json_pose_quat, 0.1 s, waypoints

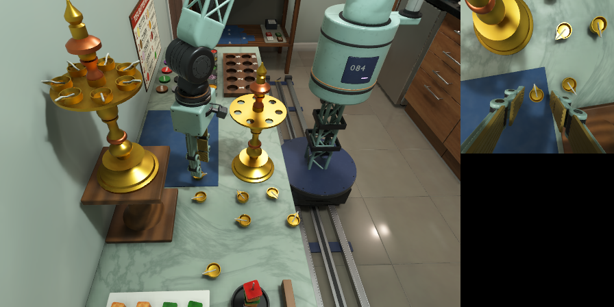R 582 -639 83, 0 0 -100, 95 -30 0, 56. Camera 1197 -564 726, -71 2 -70, 3 100 1
{"arm": {"position": [0.582, -0.639, 0.083], "rotation": [0.001, 0.806, 0.592, 0.000], "gripper": 0.056}}

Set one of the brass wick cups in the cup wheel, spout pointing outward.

{"arm": {"position": [0.581, -0.639, 0.046], "rotation": [0.000, 0.793, 0.609, 0.000]}}
